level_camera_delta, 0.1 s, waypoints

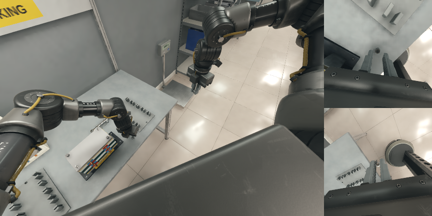R 166 429 418, 0 100 0, 62 0 -79, 12. L -195 709 294, 0 100 0, 97 0 -23, 26. Base. Camera 1601, 0 81 59, 100 0 0

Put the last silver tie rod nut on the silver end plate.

R500500500499501500488 L500525500500499501500 B500500500
